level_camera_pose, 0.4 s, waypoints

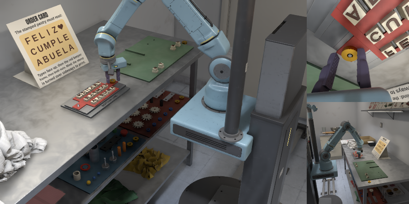R -201 853 1490, 0 100 -1, -90 -1 -43, 35. Base. Camera 1739, -1 55 84, 100 1 0
R450713622500600499410499457035 B500500500

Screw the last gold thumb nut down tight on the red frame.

R451707622500600498409499457035
